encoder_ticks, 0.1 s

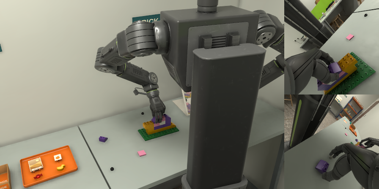R joints 29 66 -92 105 97 -29 -90, 221 -229 45, 1 0 -100, -23 97 0, 54, tips 12 6 104, 20 73 106, 5 73 105, -8 34 56, -18 33 50. L joints 62 23 -110 79 104 -69 -122, 341 86 76, 2 -3 -100, 99 15 1, 25, tips 12 -18 104, 19 -57 105, 4 -56 105, -8 -35 47, -18 -35 43. Torso joints 913. Base. Camera -761 405 817, 86 -20 -46, -24 -97 -3
2379,2801,1004,3243,3148,1722,1028,54,12,6,104,20,73,106,5,73,105,-8,34,56,-18,33,50,2748,2310,796,2950,3236,1260,665,25,12,-18,104,19,-57,105,4,-56,105,-8,-35,47,-18,-35,43,913,0,0,2048

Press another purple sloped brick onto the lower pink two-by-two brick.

2381,2801,1004,3244,3146,1721,1031,54,12,5,104,20,72,106,5,73,105,-8,34,56,-18,33,50,2747,2312,796,2947,3236,1258,661,12,13,-22,103,19,-55,104,4,-55,105,-8,-35,47,-18,-35,43,912,0,0,2048
